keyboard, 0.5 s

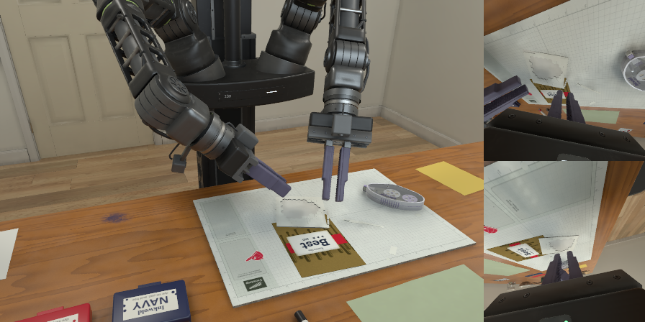R 68 351 590, 72 67 17, -23 0 97, 16. L 162 357 568, -14 79 -60, 98 5 -17, 12. Camera 412, 0 45 89, 100 1 0

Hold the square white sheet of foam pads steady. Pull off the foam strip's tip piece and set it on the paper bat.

R> d1 f2 w1 L> f1 w1
